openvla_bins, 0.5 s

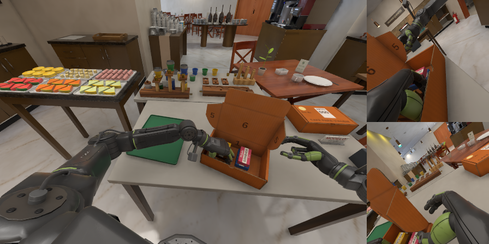R 385 96 510, -85 -6 53, 45 -61 65, 48, tips 15 15 124, 24 78 125, 6 78 126, -10 40 66, -21 39 60. L 165 173 581, 26 74 62, -96 12 26, 25, tips 16 -27 124, 24 -67 125, 6 -68 125, -10 -40 66, -21 -39 60. Base. Head 25 42. Camera 1340, 0 -74 -67

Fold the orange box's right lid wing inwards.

109 114 128 128 132 132 135 128 129 128 128 128 128 128 127 128 128 128 128 128 128 128 128 128 128 128 128 128 104 127 129 129 128 128 128 128 128 128 128 128 128 128 128 128 128 128 128 128 128
